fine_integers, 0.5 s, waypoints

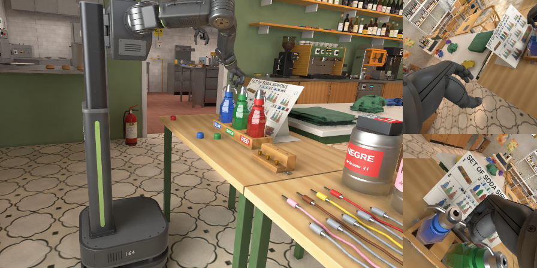R 559 -138 979, 1 0 -100, 99 17 1, 0, tips 17 37 67, 14 42 105, 5 36 62, -9 34 56, -19 32 50. L 544 300 1205, 0 -1 -100, -90 44 0, 44, tips 13 -11 104, 20 -68 106, 6 -67 105, -9 -34 56, -18 -33 50. Base. Camera -160 -1330 1123, 40 88 -28, 92 -40 5
55904,-13793,97910,20198,24011,84,0,1731,3744,6728,1406,4230,10527,472,3627,6215,-856,3393,5561,-1861,3245,5019,54354,30014,120452,16558,-26646,93,4426,1291,-1065,10433,2034,-6755,10554,553,-6746,10533,-872,-3359,5554,-1817,-3278,4980,0,0,0

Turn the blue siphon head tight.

50479,-10652,97768,20208,24021,30,0,1792,3729,6806,1392,4012,10450,470,3627,6206,-826,3361,5600,-1872,3273,4993,54317,29993,120459,16569,-26655,83,4428,1336,-1034,10428,2030,-6799,10555,550,-6752,10530,-877,-3350,5543,-1774,-3287,4914,-3,-4,0
